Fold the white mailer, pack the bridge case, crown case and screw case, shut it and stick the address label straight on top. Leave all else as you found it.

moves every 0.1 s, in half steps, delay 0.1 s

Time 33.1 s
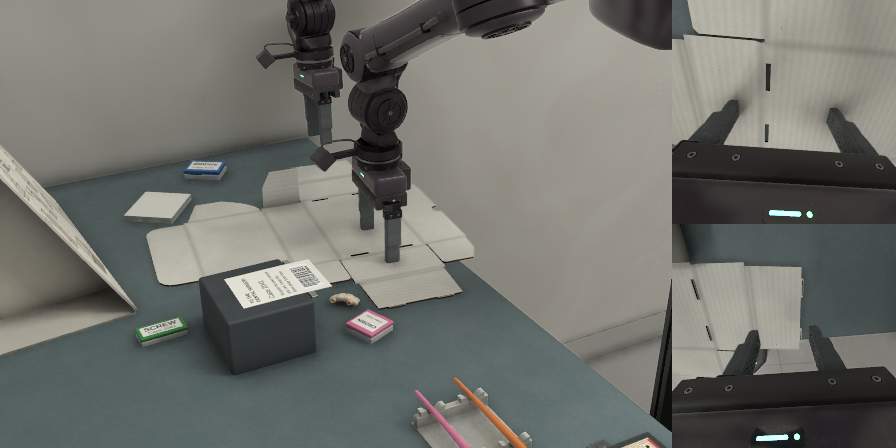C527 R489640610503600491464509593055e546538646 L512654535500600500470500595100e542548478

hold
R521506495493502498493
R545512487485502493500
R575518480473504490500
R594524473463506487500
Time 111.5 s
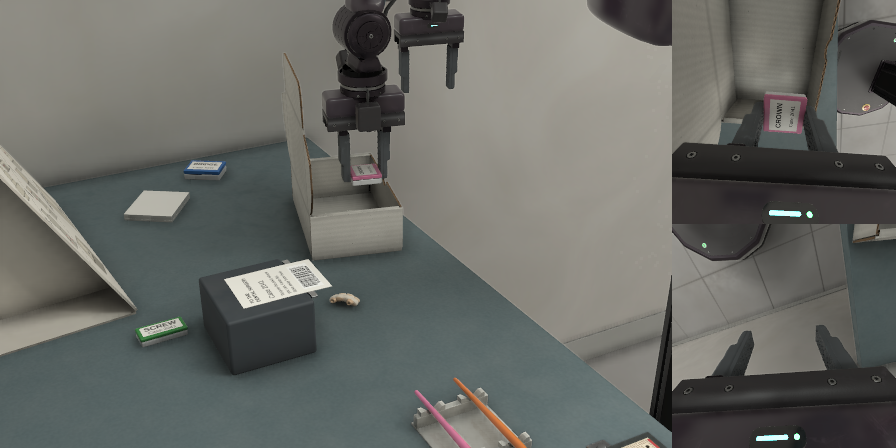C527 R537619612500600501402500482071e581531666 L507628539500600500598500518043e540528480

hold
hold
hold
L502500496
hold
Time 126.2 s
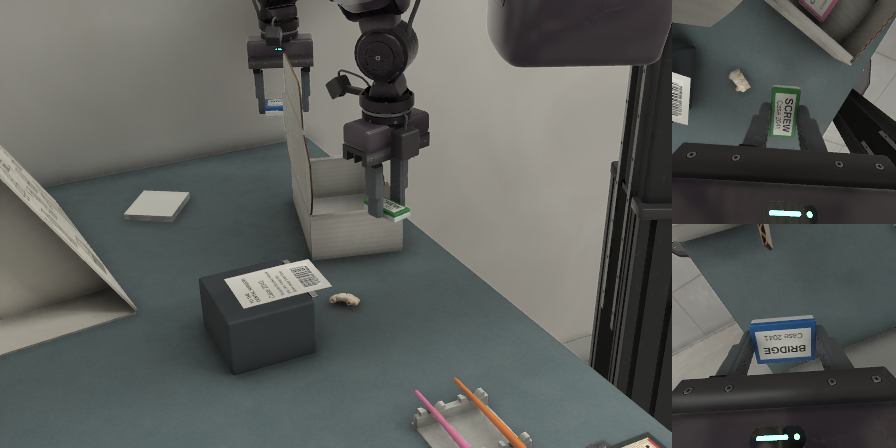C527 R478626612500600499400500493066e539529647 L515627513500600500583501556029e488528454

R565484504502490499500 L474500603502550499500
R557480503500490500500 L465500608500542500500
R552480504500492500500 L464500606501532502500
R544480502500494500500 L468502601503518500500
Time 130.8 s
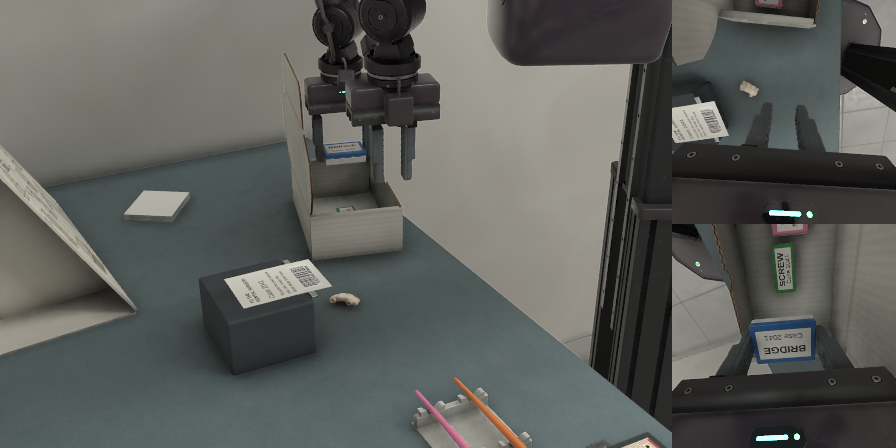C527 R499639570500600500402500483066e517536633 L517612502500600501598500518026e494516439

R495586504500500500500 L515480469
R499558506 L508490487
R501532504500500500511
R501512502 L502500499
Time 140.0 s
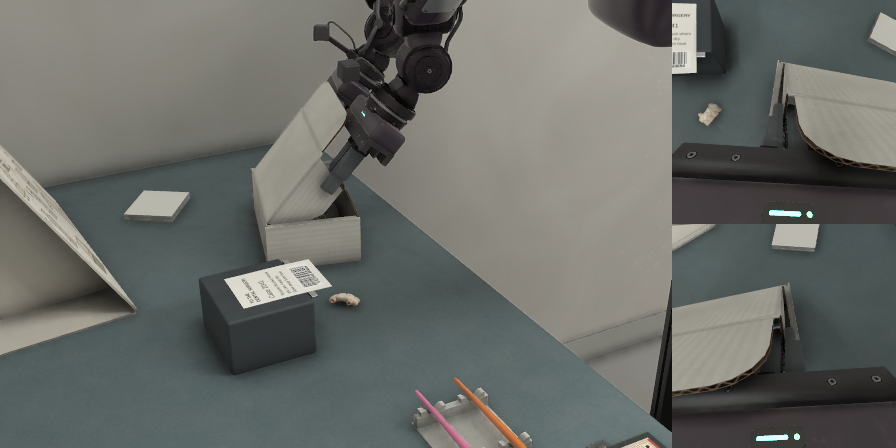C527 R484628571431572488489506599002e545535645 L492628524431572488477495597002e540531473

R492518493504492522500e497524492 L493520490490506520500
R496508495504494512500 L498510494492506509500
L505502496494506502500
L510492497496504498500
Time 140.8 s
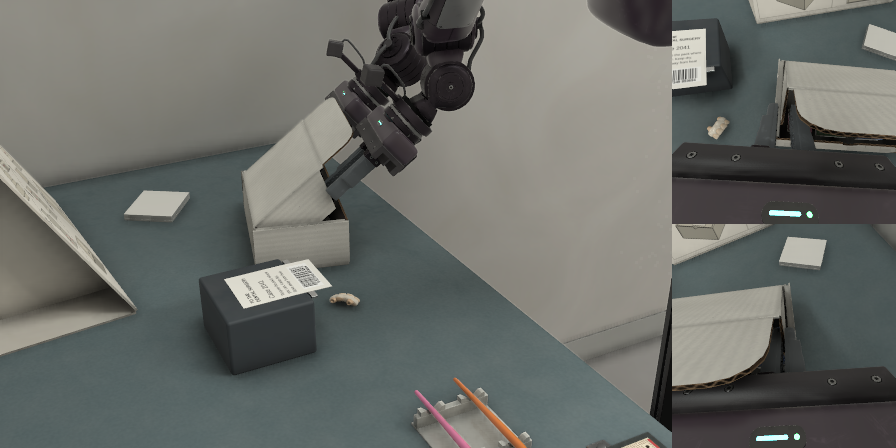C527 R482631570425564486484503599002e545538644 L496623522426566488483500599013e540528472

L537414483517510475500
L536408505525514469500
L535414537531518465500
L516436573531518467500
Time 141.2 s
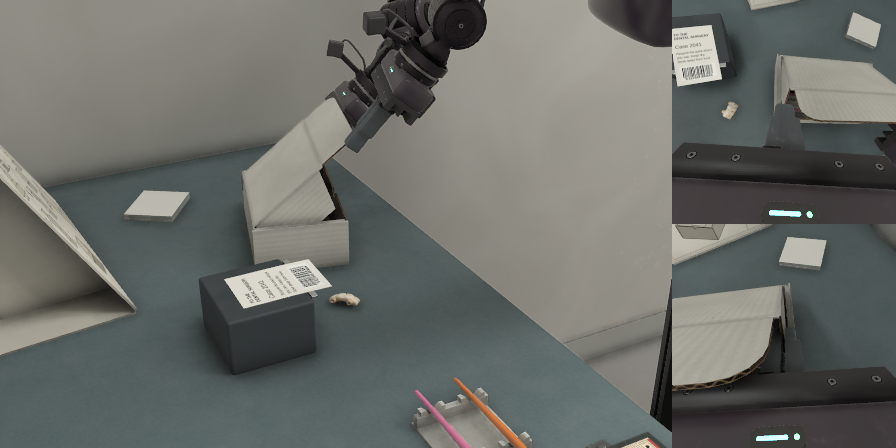C527 R482631570425564487485502599002e545538645 L504605523443582507491485599000e548515452

L499464600527514473500e496496511
L487488614522510476500
L483502612519508481500
L485518588512504489500
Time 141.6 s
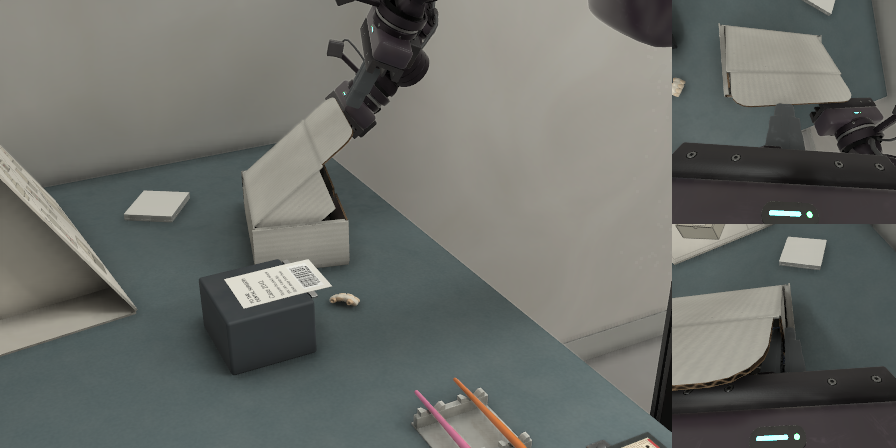C527 R482631570425564487484502599002e545538645 L502601546460588525495470595000e544516459

R502500499500500500511 L487530557505502494500
R503500500503498500500 L492526526
R503500500506496501500e504510502 L498514504
L500506497501500502500
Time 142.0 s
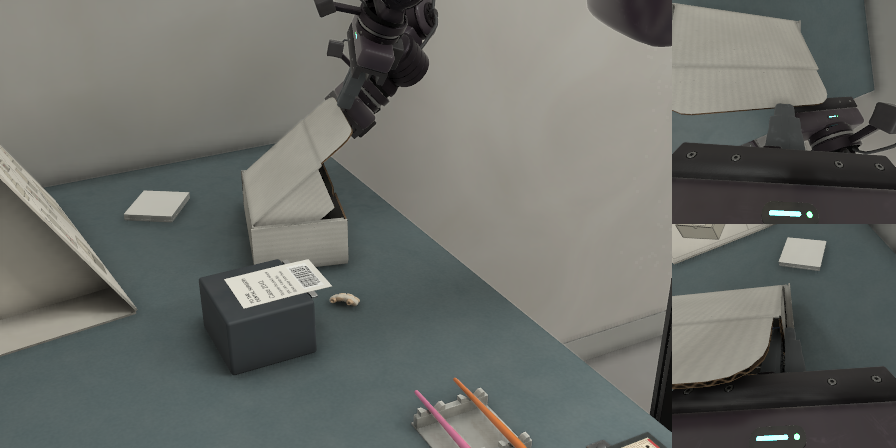C527 R482631571425564487483500599013e545539645 L500606554463589528495468595000e542520466

hold
hold
hold
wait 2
R509490498
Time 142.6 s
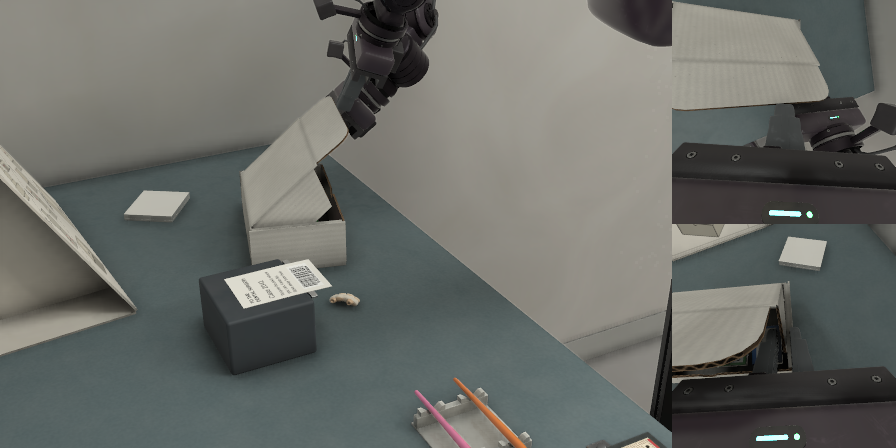C527 R482631571425564487483500599013e545539645 L500606554462588528495468595000e542521466

R517482503e512500513
R522472513502502499500e530506530
R522466526502500496500e537494537
R505460536500494487500
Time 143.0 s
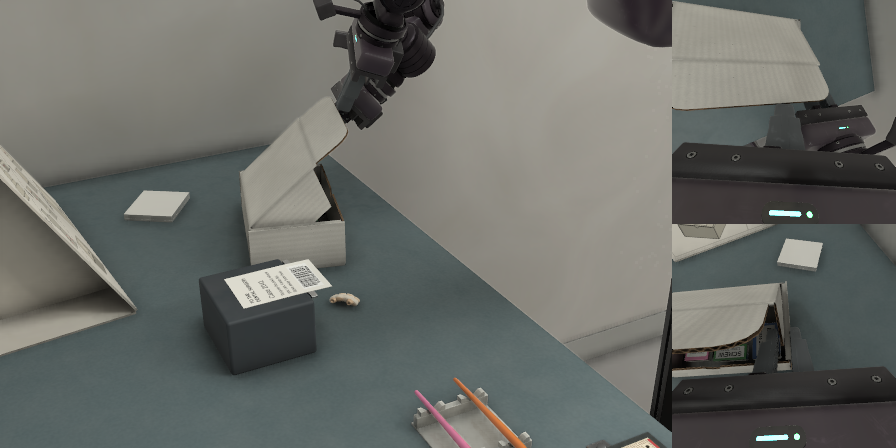C527 R486626574426566487483500599013e551539651 L500606554462588528495468595000e542521466

R483456535498486474500
R465450513498476460500
R455444486496468451540
R456456458495468449540
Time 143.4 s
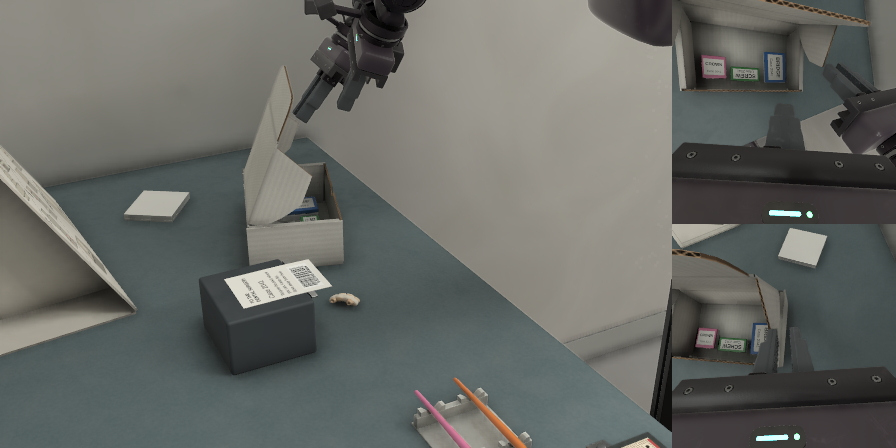C527 R479615577449582474467509594013e554531654 L500606554462588528495468595000e542521466

R459478434493470453540 L502498496
R461502414490472460540
R465520402488474467540e418504386
R470530398489476471540
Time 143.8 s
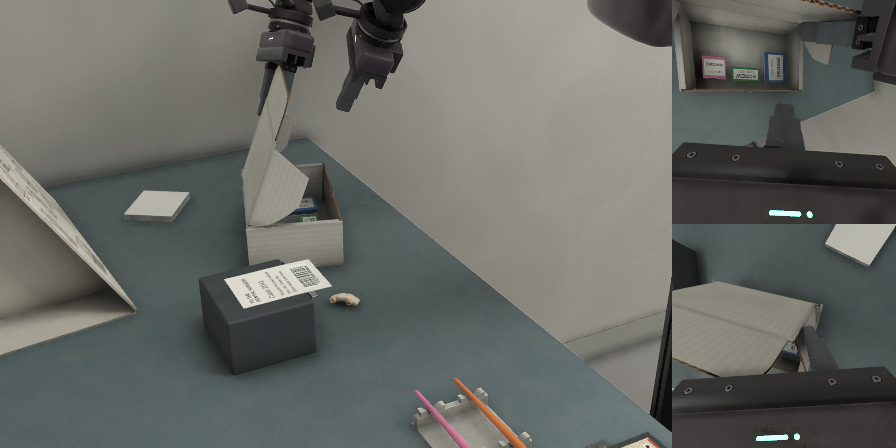C527 R470615560483590460454529584060e536528634 L500606554462588528495468595000e542521466

R470534403490478473530
R479550414491482474500
R484570427495486479500
R496576451497490490500
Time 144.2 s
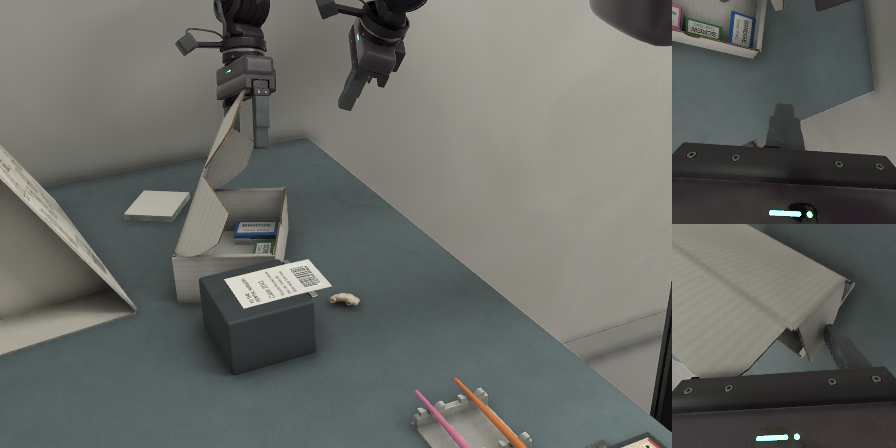C527 R464623541506588453449543574090e526535604 L500606554462588528495468595000e542521466

R507566472 L499500498500500503500
R514540492500500500500 L503500498497502517500
R514518502 L506506498493502535500
R515520504 L505520496492500546500e494506522
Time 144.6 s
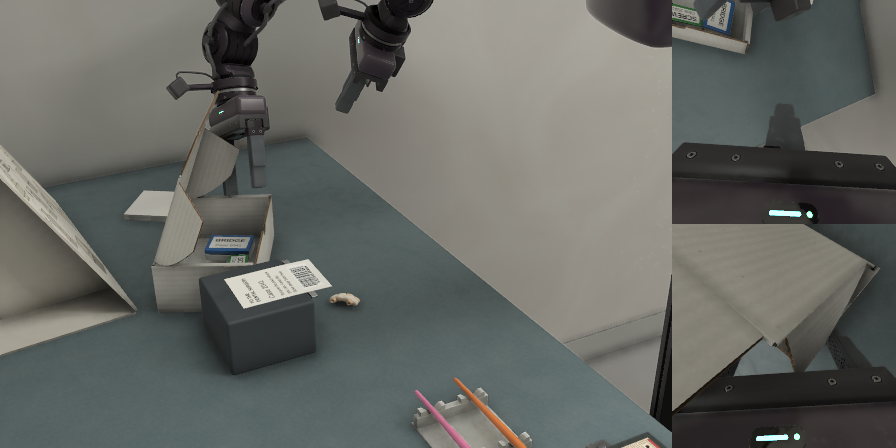C527 R464632537507588452448544573089e526540598 L500607553451583526500470595000e542521466

R514524502 L507532500491500549500
R511524502 L506534501492500540500
L503536500495500531500
R512524503 L500536497497500520500
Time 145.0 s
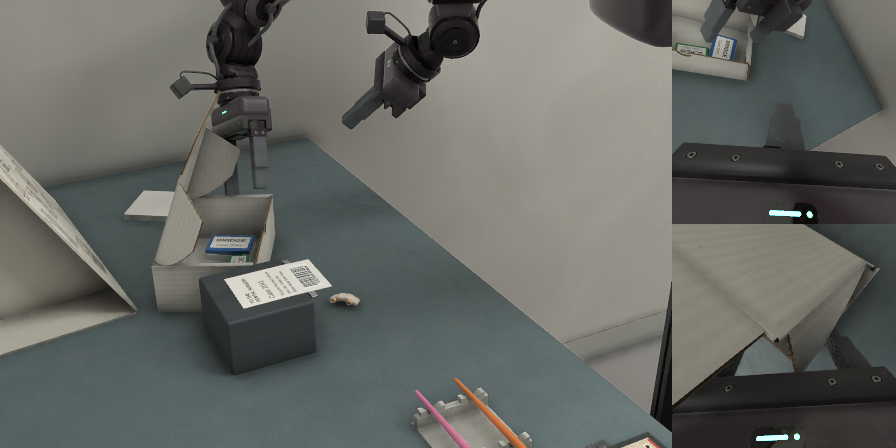C527 R464632537506588453447543573088e526541598 L501615554428566523509476597000e540525474

L498534497499500508500
L493532498500500503500
L492528499
R512526503 L488528497
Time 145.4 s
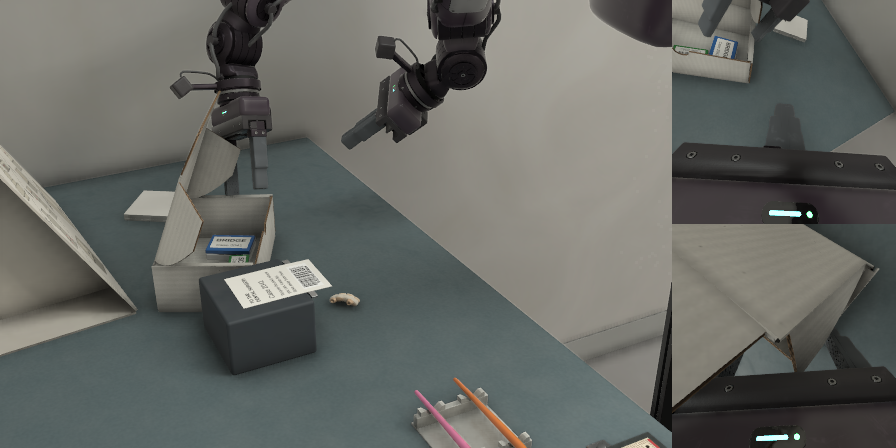C527 R464632537505588453447543574088e526541598 L500622553425563522510477597000e539529477

L486528495
R513528500 L485526496501500494500
L483524497503500488500
L481516494505500476500e502492486
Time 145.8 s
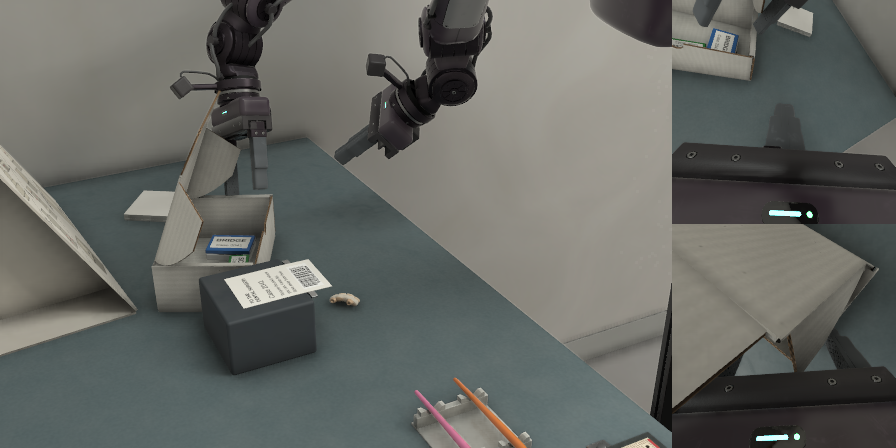C527 R464632537505588453447542574088e526541598 L497628553428566523509476597000e539530478

R512528503 L481510494507500465500e502488479
L479506495508500460500e502490479
R512530503 L479506495508500457500
R512534503 L488508497508500460500
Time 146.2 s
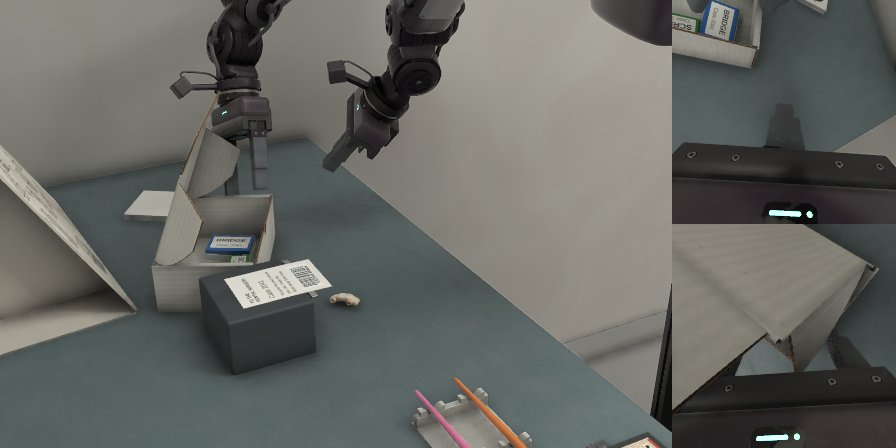C527 R464632537505588453447542574087e526541597 L492629552449582526501470595000e540528474

R512540503 L496512498506500468500
R512544503 L500518500503502483500
R512550503 L500520500501502494500
R512554503 L501518502
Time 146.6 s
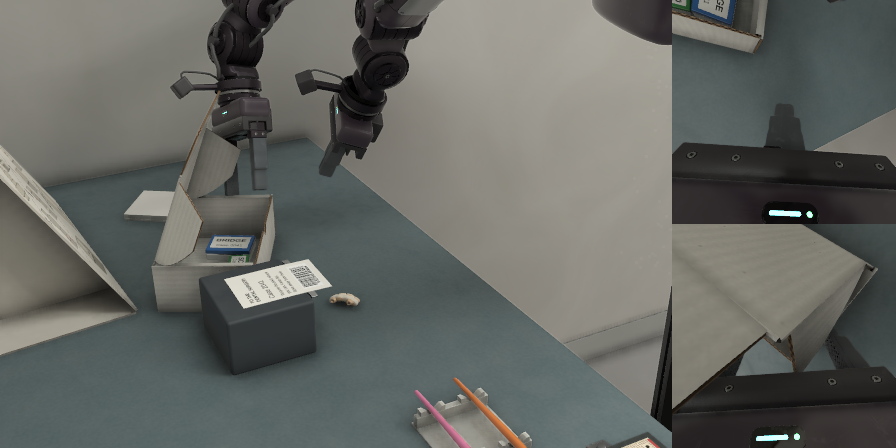C527 R463632537504588453447542574086e526541596 L493633552462588528497468595000e540531473

R514558502 L501510502
R514562502 L500506500
R514566502 L499504498
R515568504
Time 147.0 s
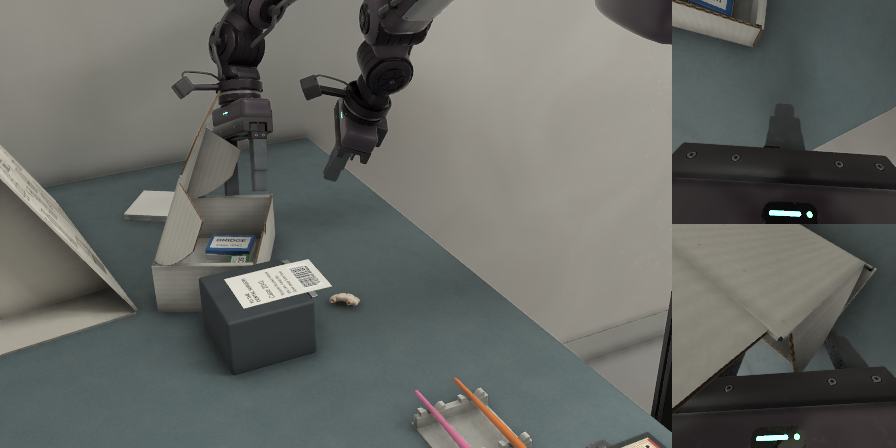C527 R463632537503589454447540574084e526542596 L494634552462588529497468595000e540531473

R492508499500500500500 L492506499
hold
R493508498495500494495
R513504500496498495500
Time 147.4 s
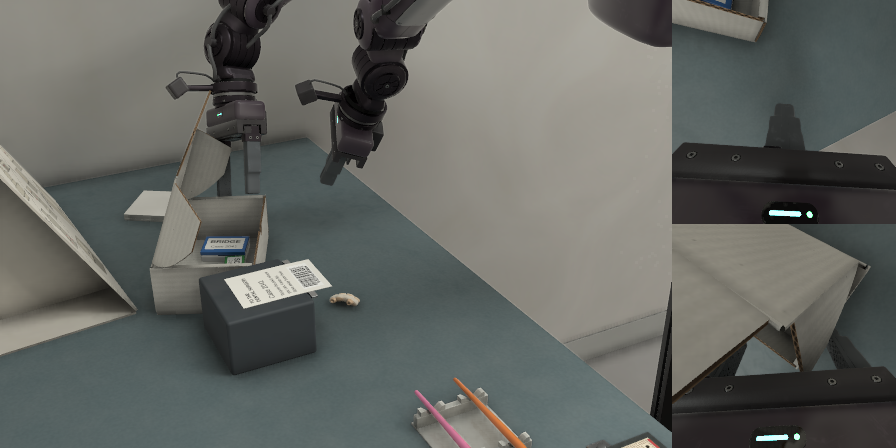C527 R460633537502589455447539575089e526540596 L492635552463588528496468595000e540531473

hold
hold
R510504503
hold
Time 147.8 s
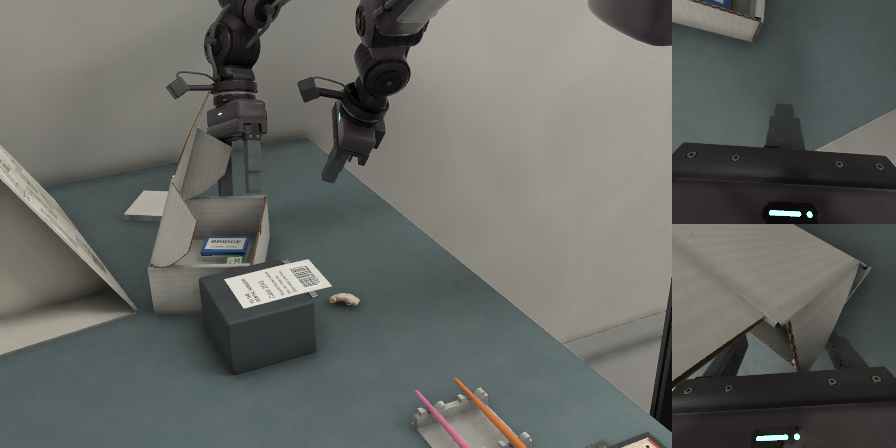C527 R461633537502589454447540575085e526541597 L493634552462588528497468595000e540531473

hold
R505500504503500500506 L508490484498502497536
R503494508508500504500 L515478467494506495500
R496484515516500511500 L525462439490512493500
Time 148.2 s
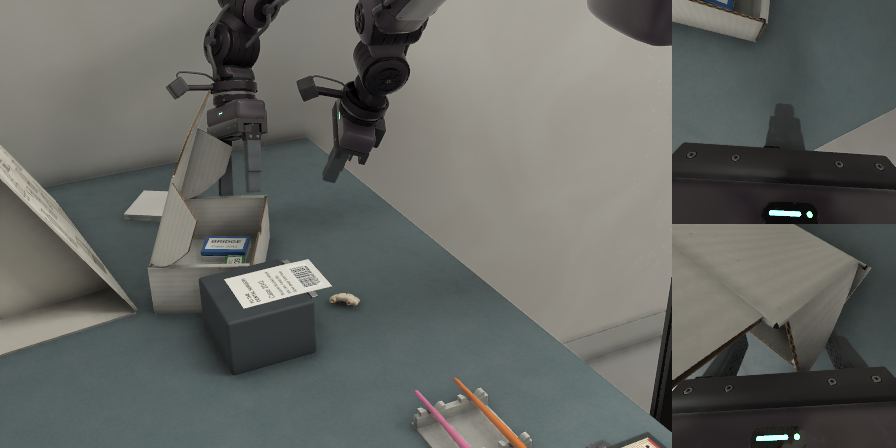C527 R461633538502590457446537576085e526540598 L494632549465590527498470595000e540528470

R490474520520498517475 L531452417486516491500
R488470524523498521500 L523446403483518490500
R486470525525498521500 L508446397481520494500e526438451
R483470525528498521500 L489448394480522500500e528442457
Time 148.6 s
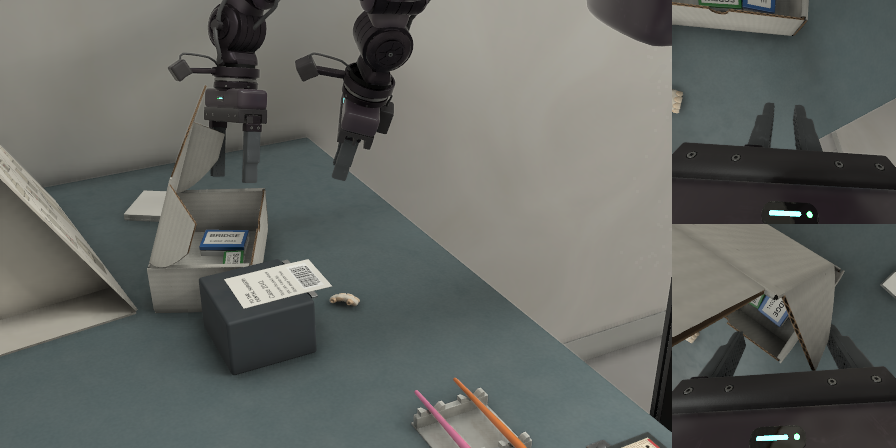C527 R458627543489596473441516579091e525532600 L498621529473594520509482598035e545515458

R481472521529498523500 L472452391481522504500e529452461
R481474521529498523460 L465454392482522506500
R484474519527498523468 L462454394483524507500e529480459
R489478516521498519500 L454456400480526507500e524492465
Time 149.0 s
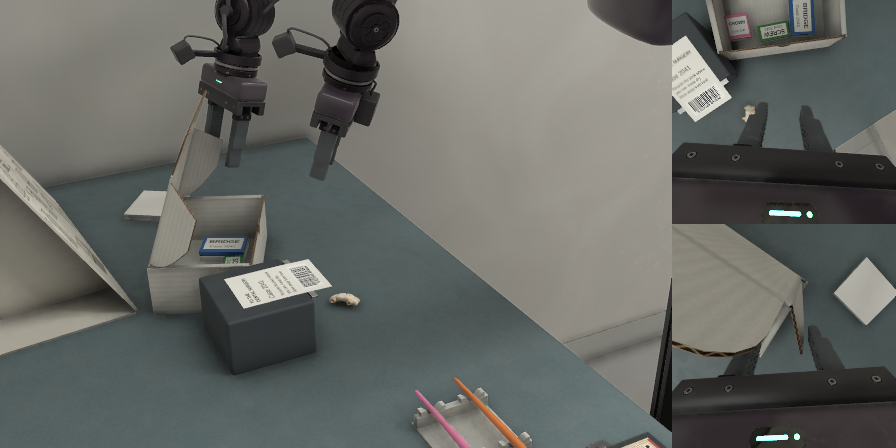C527 R453621548473596493440489579039e525525597 L490610506471595512527496596036e552506448

R494486509514498512500 L445460409479530508500e512502479
R498494507508500504500 L427466427476538508500e493504508
L408476446473544507500e475512533
R501500502500500500500 L397486469475542506500e462522556
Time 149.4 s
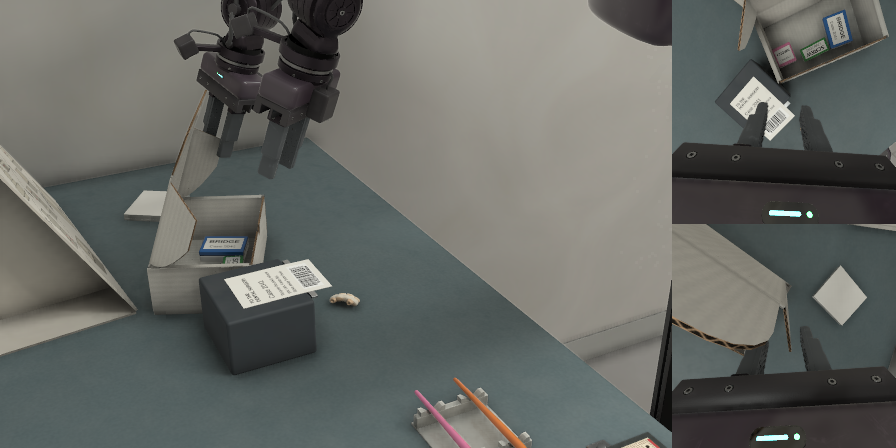C527 R452619549468595500440480577036e525524595 L474603489468595504552514584036e552507447

L401492484481534504500e456534565
L426498497490520503500e463536557
L454502504495508504500
L481502504
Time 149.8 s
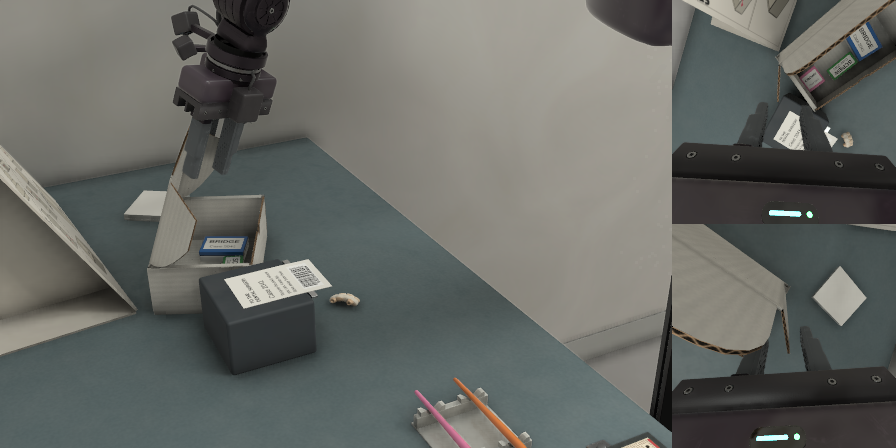C527 R451619549468595500440480577036e525524595 L456603487467594501565522572036e546512458

R506498501 L498500501
hold
L503500500500500500500
hold
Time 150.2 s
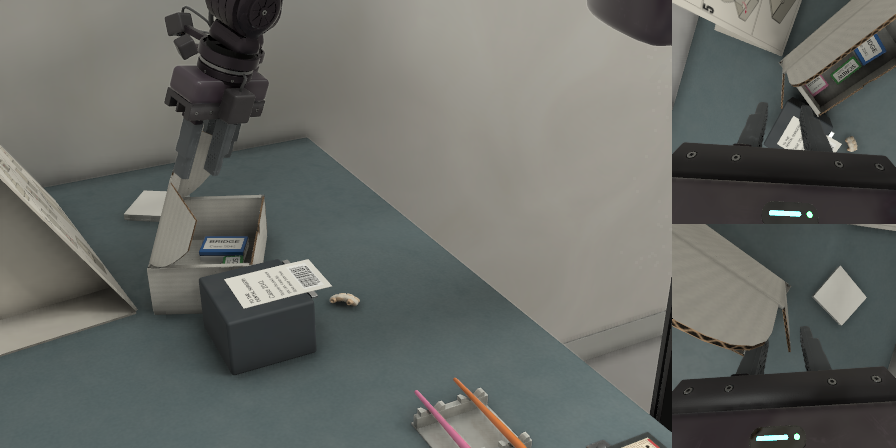C527 R452619549468595500440480577036e525524596 L455603487466594500565523572036e545512459

hold
hold
hold
R504498502 L506498501
R505498504
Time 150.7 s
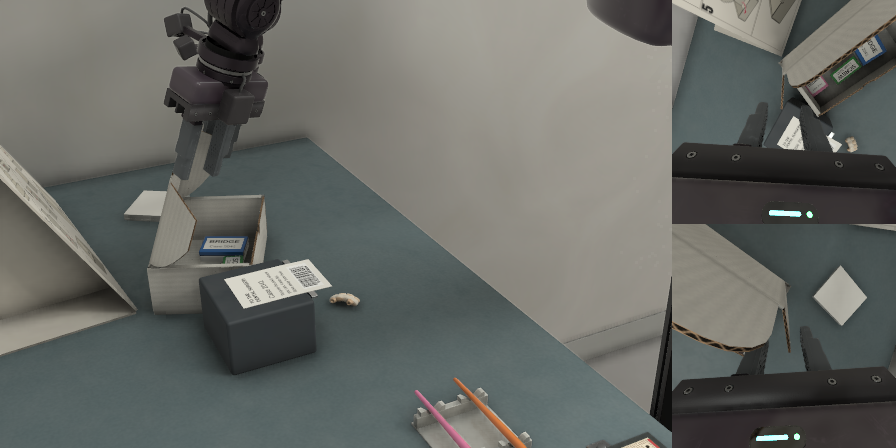C527 R452619549468595500440480577036e525524596 L456603487466594500565523572036e545512459

hold
hold
hold
R500498500501498502488 L492518499497502500494
R494496499 L483540497497506500490e478550531
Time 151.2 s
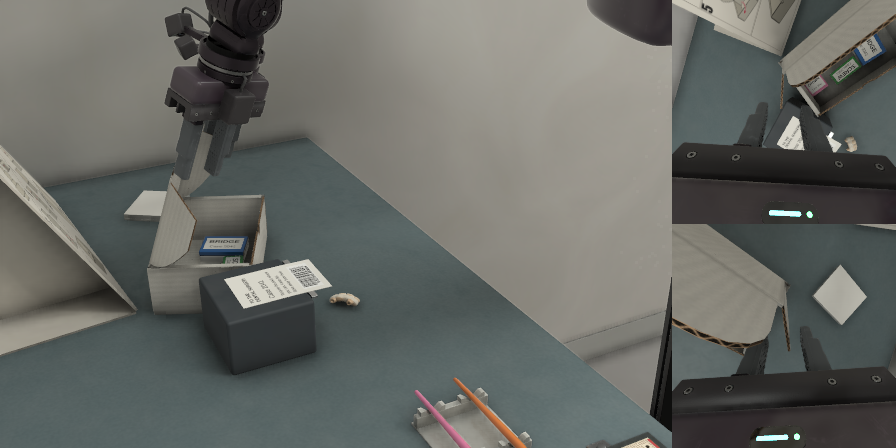C527 R452619549468595500440480577036e525524596 L455604487466594500565523572036e544514460

R490496497501498502500 L482554499e478560534
R492498496501496502500 L483556497500500500480e483554535
R497498500500498503488 L487546500e486544535
R502496503498500501476 L493532500500500500471e489540528
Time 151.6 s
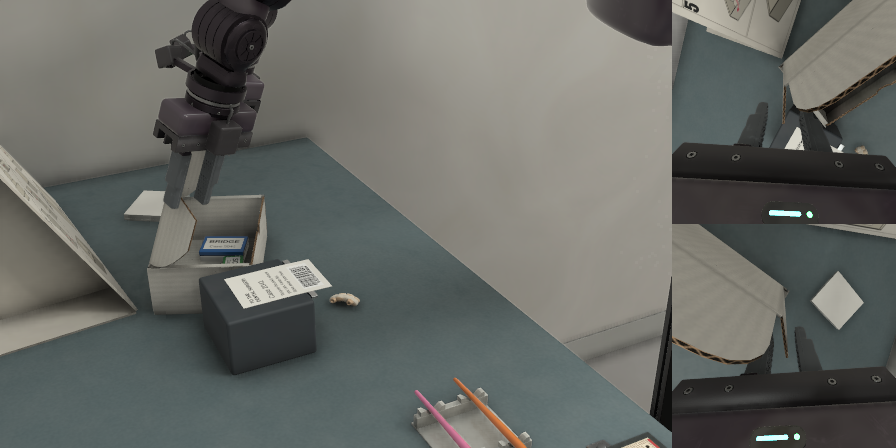C527 R450619548467594500438478576018e525524594 L450616487467595500567523570022e541524466

L498512501e491524519
hold
hold
R502500499500502500500 L504504499502496499500
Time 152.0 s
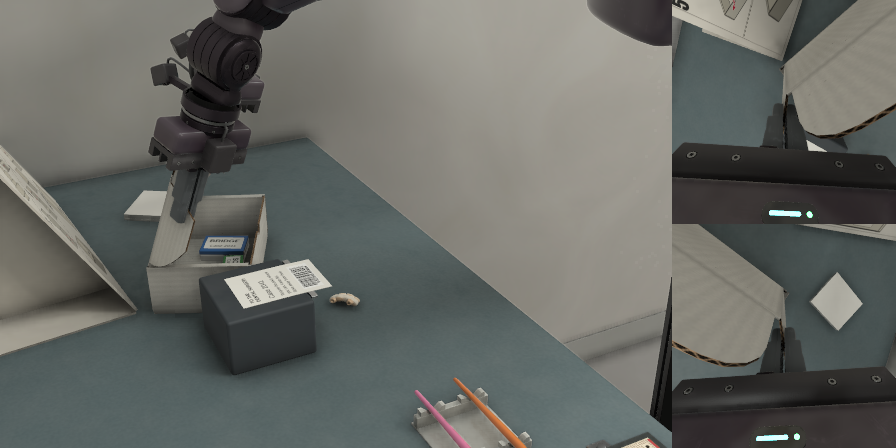C527 R450619549466594500439479576002e525524595 L449618487467594500567524570002e541526467

R502498496496516495500 L506502505508476494500
R503498490490532490500 L509502513516452491500
R505498484483552490500 L510502520520434490500
R509498478480570490500 L511502524523424491500
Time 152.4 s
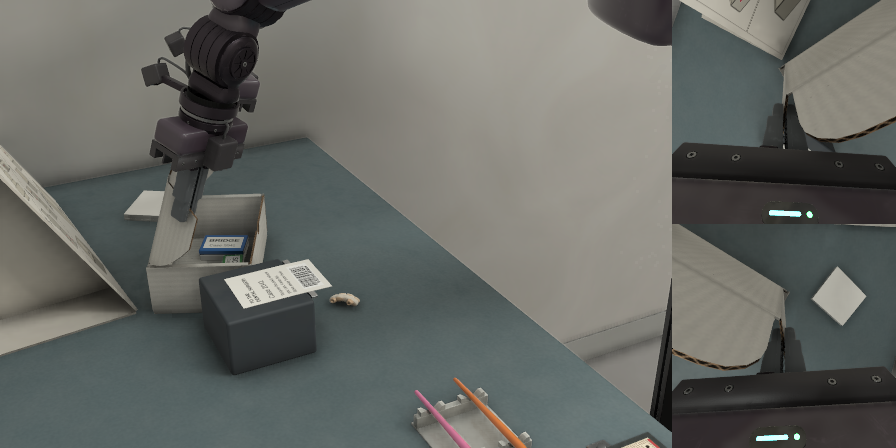C527 R450618547470595500452485587002e525527591 L450618489470595500548515586002e540529471

R508498474480574493500 L509502526522424493500
R511500477480568497500 L513506525519432499500
R519504489486546505500 L525512527514450505500
R528508504491524512500 L536514528508470511500e512522439
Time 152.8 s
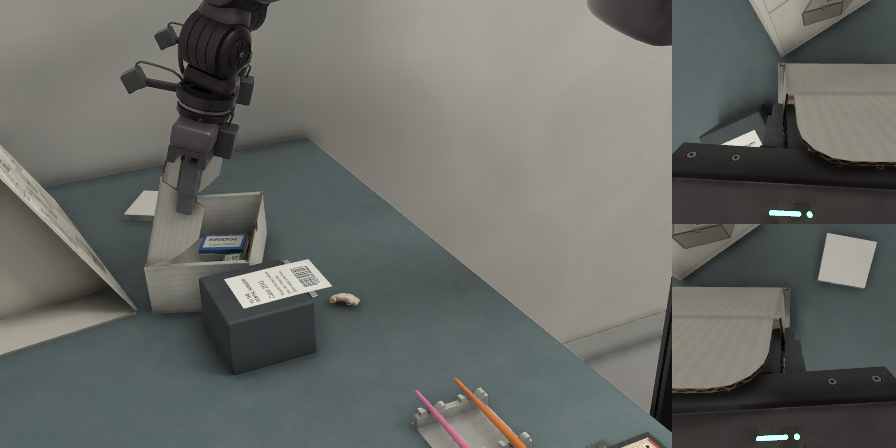C527 R450619543472596500502501600002e525531590 L450618494472596499497500600002e540532471

R540510520495506516500e498500571 L549516533505486516500e518526427
R548512534499496518500 L560518540501492519500e521520437
R554514542498492521500 L566520549500494520500e516514461
R557516547498492524500 L572522554499492523500
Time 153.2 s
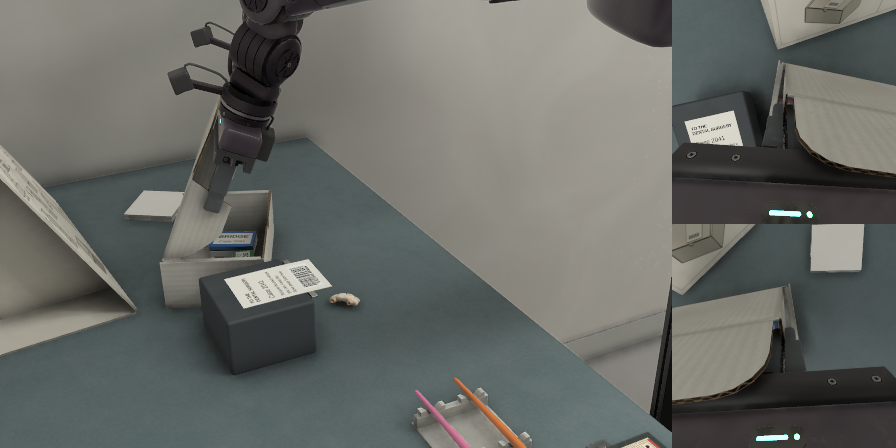C527 R458621548457590498505504600002e527530610 L460621500457590497486496599002e545535455

R557516547498492524500 L572522554499492523500
R553516545496492525500 L569522553499492523500
R552518544497492527500 L568524552498492524500
R550518545497490527500 L568524552496494525500
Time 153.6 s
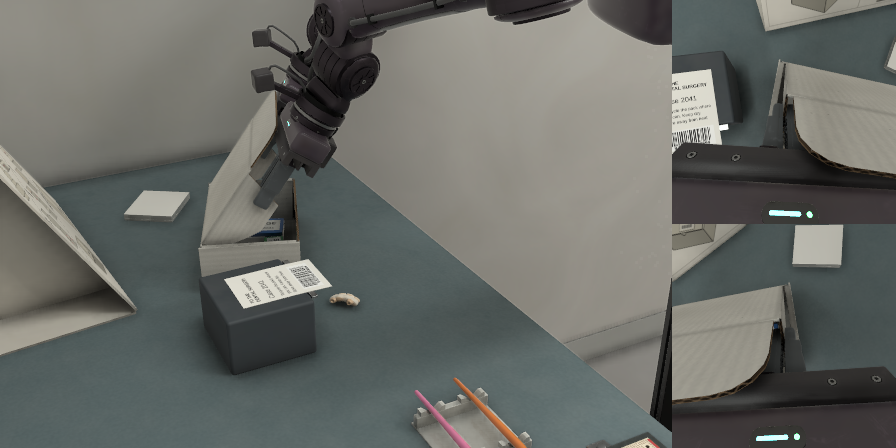C527 R470626558441581494499506600002e533531627 L475625511441580493481494598002e546540453

R549518543499488526500e535516568 L567522550495496524500
R546516543501488524500e540524565 L560520548493498520511
R536514535503488520500e535522551 L547516537492502516500
R526510525505488516500e525518531 L535512527491502512500
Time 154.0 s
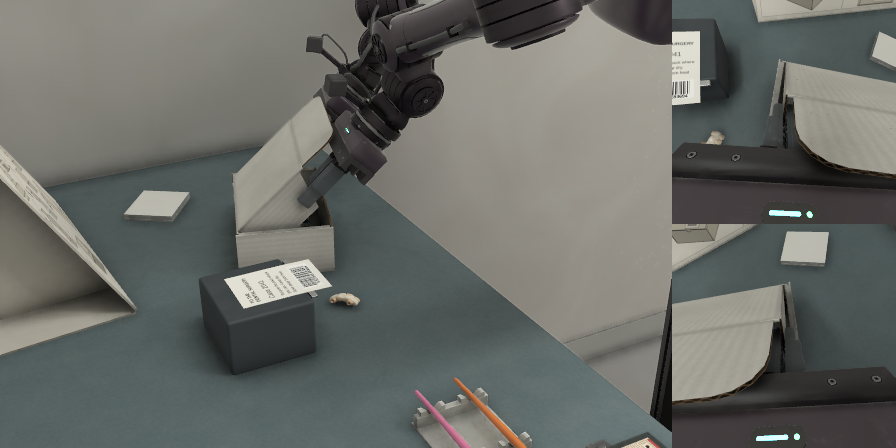C527 R481630568428568489490505599002e542535641 L488629521427567488479495598002e545548459

R512504513e511508512 L521508512492504506500
R505502504e504508502 L510502500493506500500
hold
L503496498
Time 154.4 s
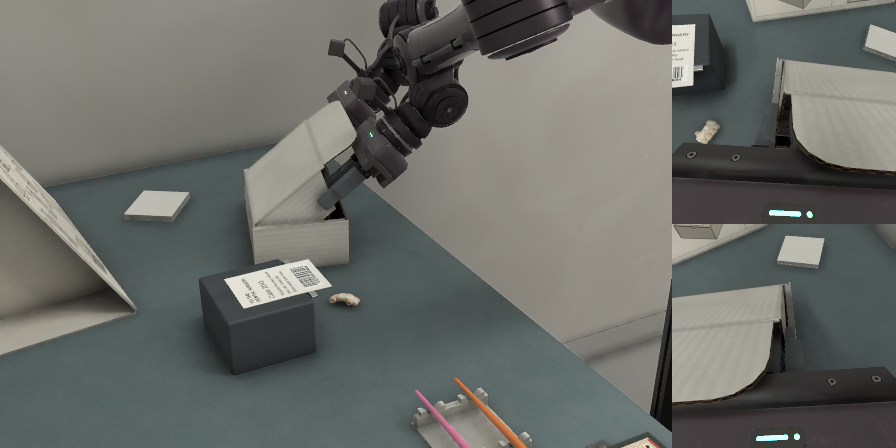C527 R483631571425565487485503599002e544536644 L491631523424564487483500599013e545549462

R502500499500500503500 L511490502
L521482502500500497500
L531466495501500494500
R502498499 L535446484502500493487
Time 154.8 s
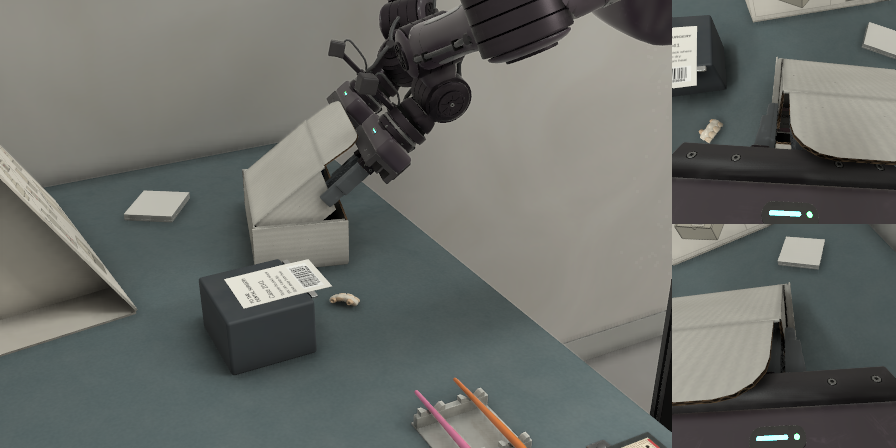C527 R483631571424564487485503599002e543536643 L494628523426566487483500599013e546551460

L537426480509504486500
L536412481516510478500e510434440
L534408502525514469500e506394441
L532412533531518465500e512396452
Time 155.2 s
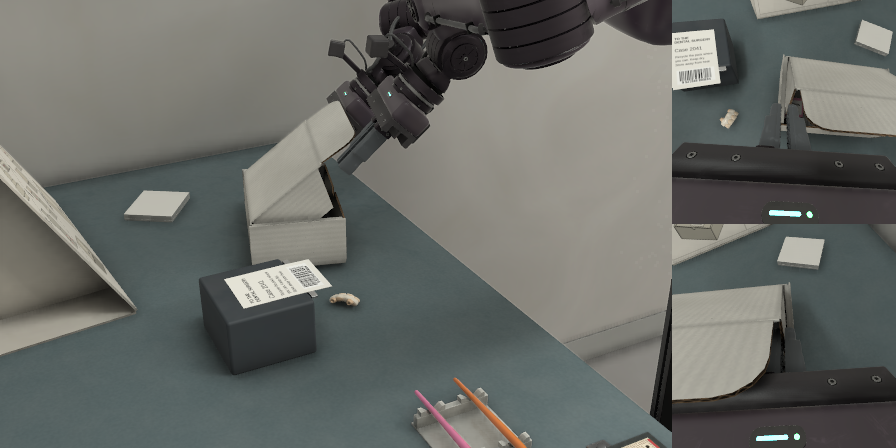C527 R483631571424564487485503599002e543536643 L501612520434575497488493599000e548539448

L517434570531518467500e503436488
L496460600527514470500e481476529
L482484613522510476500
L478500611519508481500
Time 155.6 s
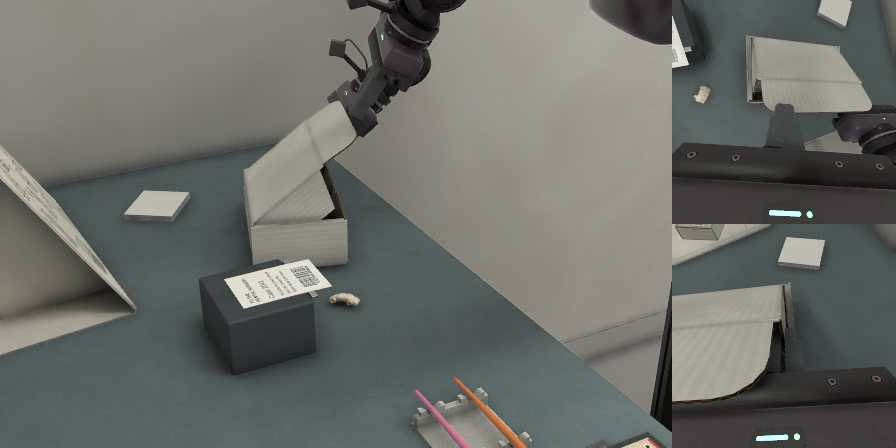C527 R483631570424564487485502599002e543536643 L503600537455587521495474596000e546532452

L483516587510504487500
L490528560506502495500
L497526530
L502516506
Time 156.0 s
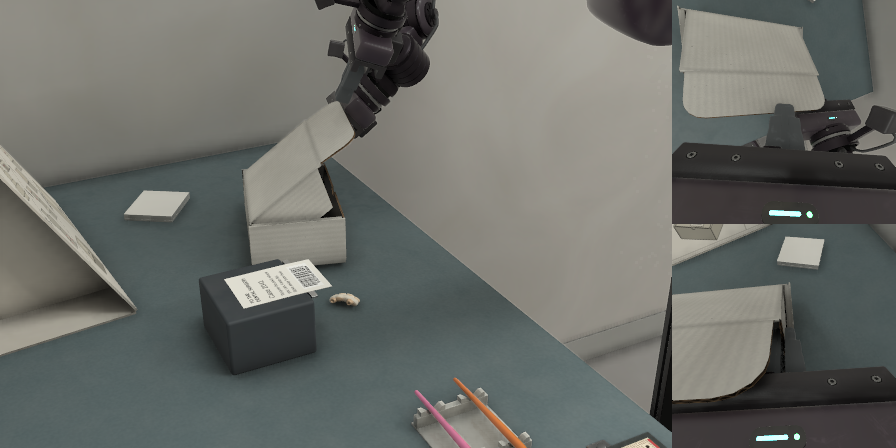C527 R483631571424564487485503599002e544536643 L499604554463588528495468595000e542536463

L502506496500500500500
hold
L502500499
hold
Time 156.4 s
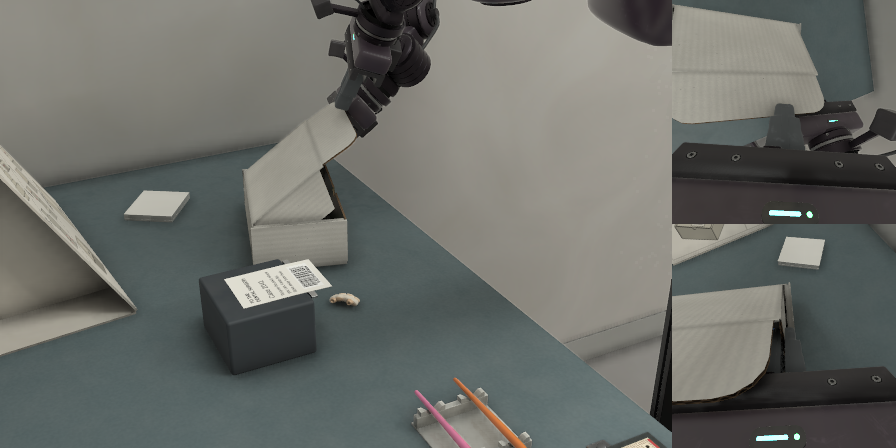C527 R483631570424564487485503599002e543536643 L499606554463588528495468595000e542536463

hold
hold
L502498496
hold
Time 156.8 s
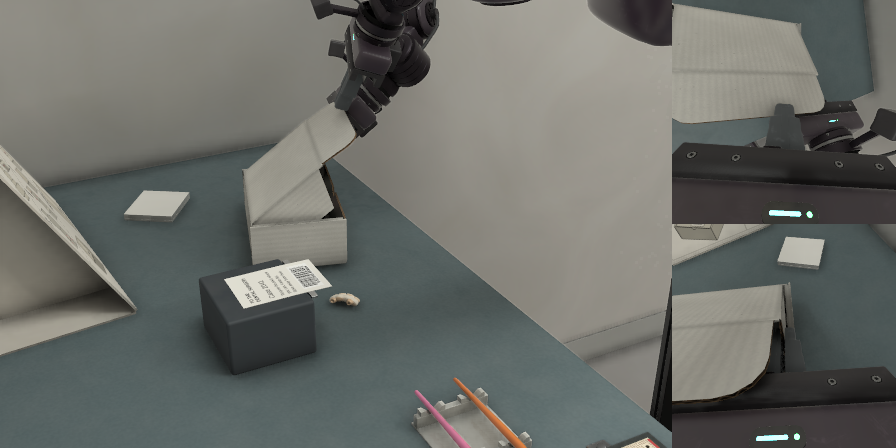C527 R483631571424564487485503599002e544536643 L499606554463588528495468595000e542536463

hold
hold
R502500499500500500511 L502500496500502500500
L502502493500504500500
L504504492500504500500
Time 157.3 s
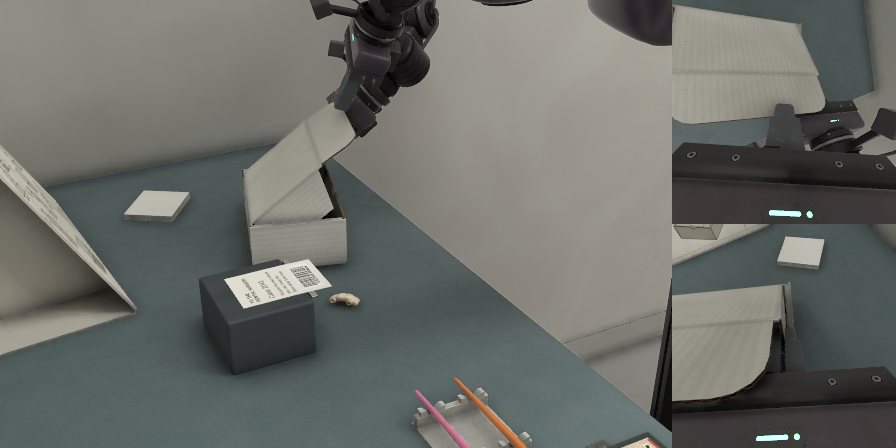C527 R483631571424564487485502599002e543536643 L499606554463589529497468595000e542536462

R504498499 L504502492501504502500
R510492500
R520484503e513502515 L502500496500502500500
R527474513e531502535
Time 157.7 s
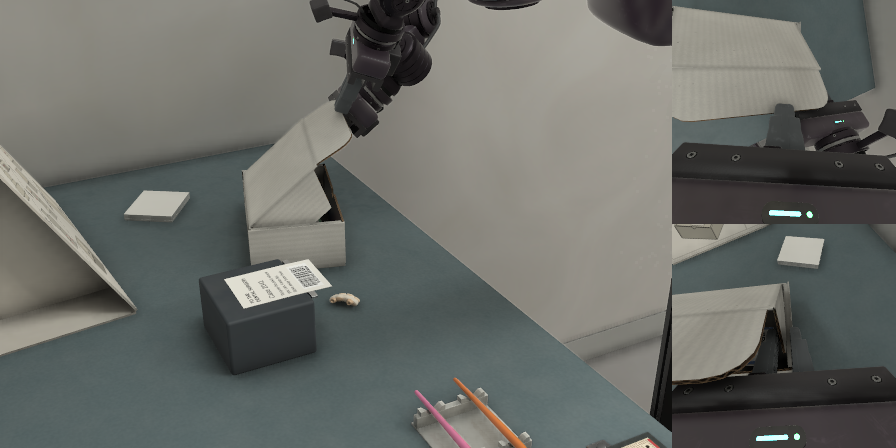C527 R485630571424564487485503599013e545536645 L499607553464588530499468595000e543536461

R529468526499498498500e547502547
R512462536500494493500e559494556
R491460542500490483500e554482547
R471454521499482471500e521462522
